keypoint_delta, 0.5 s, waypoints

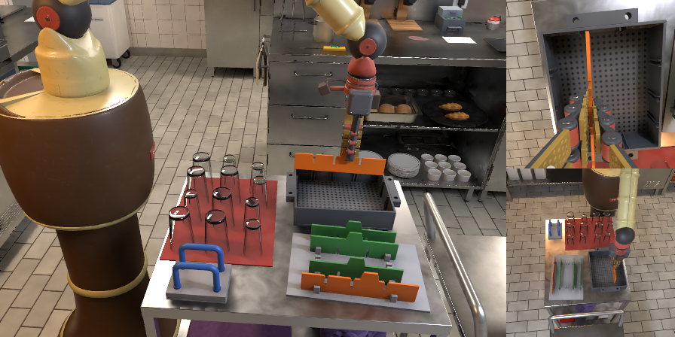R 243 560 943, -1 100 0, -12 -1 -99, 3. Base. Camera 699, 0 54 84, 100 0 0

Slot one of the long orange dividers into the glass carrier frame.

R499512501501501498503501507 B500501500
